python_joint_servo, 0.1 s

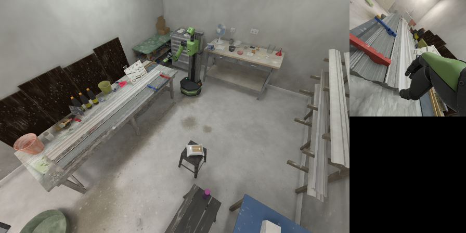R joints 17 20 123 -93 9, 536 -293 873, 18 -26 -95, 96 -15 22, 39, tips 15 20 124, 21 73 126, 4 73 126, -13 74 121. Torso joints 600. Base. Camera 2420 1501 2388, -49 -42 -76, -62 79 -4
arm.servo_j([0.300, 0.350, 2.149, -1.621, 0.149])
arm.gripper.move(0.039)
arm.move_thumb(0.015, 0.020, 0.124)
arm.move_index(0.021, 0.073, 0.126)
arm.move_middle(0.004, 0.073, 0.126)
arm.move_ring(-0.013, 0.074, 0.121)
torso.move(0.600)
base.move(0.000, 0.000, 0.000)

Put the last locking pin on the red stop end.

arm.servo_j([0.303, 0.370, 2.136, -1.624, 0.184])
arm.move_index(0.021, 0.073, 0.125)
base.move(0.000, 0.000, -0.001)
